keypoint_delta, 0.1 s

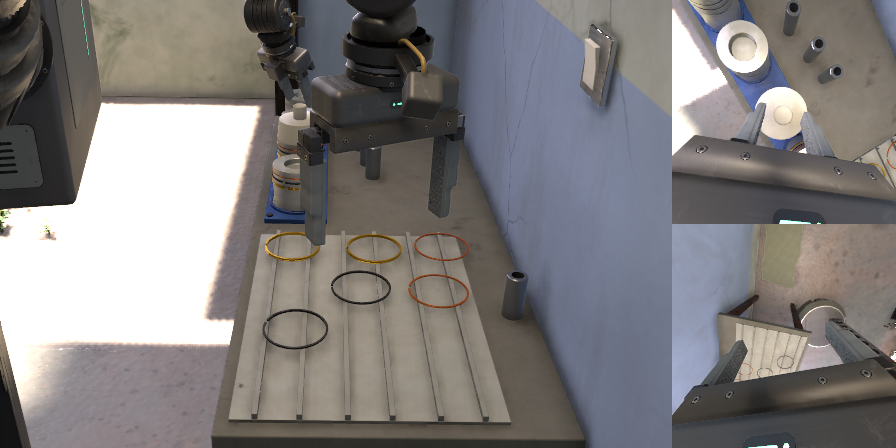R 42 291 559, 0 100 0, -90 0 -44, 110. L -70 511 1524, 28 91 31, 75 0 -66, 50. Base. Camera 700, 1 47 88, 100 -2 0

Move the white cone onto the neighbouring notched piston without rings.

R500500500 L501520501501500500501500500 B500500500
